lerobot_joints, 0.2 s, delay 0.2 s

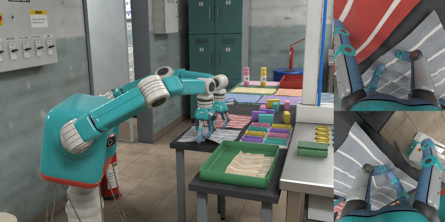R joints 131 27 -106 61 -49 82 73, 554 -22 37, -1 0 -100, -93 36 1, 0, tips 0 -12 121, 79 0 120, 0 2 120, -79 0 120. L joints 121 39 -104 53 -57 86 12, 631 178 20, 0 0 -100, 93 -37 0, 32, tips 0 23 123, 95 0 110, 0 -22 123, -94 0 110. Torso joints 188. Base. Camera 477 -1492 509, -5 97 -24, 100 5 -3
{"right_j1.pos": 131.2, "right_j2.pos": 26.7, "right_j3.pos": -106.2, "right_j4.pos": 61.4, "right_j5.pos": -48.8, "right_j6.pos": 81.9, "right_j7.pos": 73.3, "right_grip.pos": 0, "right_thumb_x.pos": 0.0, "right_thumb_y.pos": -11.7, "right_thumb_z.pos": 121.2, "right_index_x.pos": 78.9, "right_index_y.pos": 0.0, "right_index_z.pos": 120.0, "right_middle_x.pos": 0.0, "right_middle_y.pos": 1.9, "right_middle_z.pos": 119.5, "right_ring_x.pos": -78.7, "right_ring_y.pos": 0.0, "right_ring_z.pos": 120.0, "left_j1.pos": 121.0, "left_j2.pos": 39.2, "left_j3.pos": -104.4, "left_j4.pos": 53.1, "left_j5.pos": -57.4, "left_j6.pos": 86.3, "left_j7.pos": 11.9, "left_grip.pos": 26, "left_thumb_x.pos": 0.0, "left_thumb_y.pos": 23.2, "left_thumb_z.pos": 123.0, "left_index_x.pos": 94.8, "left_index_y.pos": 0.0, "left_index_z.pos": 109.9, "left_middle_x.pos": 0.0, "left_middle_y.pos": -22.5, "left_middle_z.pos": 123.0, "left_ring_x.pos": -94.4, "left_ring_y.pos": 0.0, "left_ring_z.pos": 110.2, "t1.pos": 188.4, "forward.pos": 0.0, "left.pos": 0.0, "turn_left.pos": 0.0}

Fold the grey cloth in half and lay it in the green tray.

{"right_j1.pos": 131.5, "right_j2.pos": 26.7, "right_j3.pos": -106.0, "right_j4.pos": 60.8, "right_j5.pos": -48.6, "right_j6.pos": 82.6, "right_j7.pos": 73.1, "right_grip.pos": 0, "right_thumb_x.pos": 0.0, "right_thumb_y.pos": -9.8, "right_thumb_z.pos": 120.2, "right_index_x.pos": 79.0, "right_index_y.pos": 0.0, "right_index_z.pos": 120.0, "right_middle_x.pos": 0.0, "right_middle_y.pos": 0.9, "right_middle_z.pos": 119.2, "right_ring_x.pos": -79.4, "right_ring_y.pos": 0.0, "right_ring_z.pos": 120.1, "left_j1.pos": 121.0, "left_j2.pos": 39.2, "left_j3.pos": -104.4, "left_j4.pos": 53.1, "left_j5.pos": -57.4, "left_j6.pos": 86.3, "left_j7.pos": 11.9, "left_grip.pos": 35, "left_thumb_x.pos": 0.0, "left_thumb_y.pos": 29.6, "left_thumb_z.pos": 123.0, "left_index_x.pos": 96.0, "left_index_y.pos": 0.0, "left_index_z.pos": 108.7, "left_middle_x.pos": 0.0, "left_middle_y.pos": -30.0, "left_middle_z.pos": 123.0, "left_ring_x.pos": -97.1, "left_ring_y.pos": 0.0, "left_ring_z.pos": 107.5, "t1.pos": 188.4, "forward.pos": -0.1, "left.pos": 0.0, "turn_left.pos": 0.0}
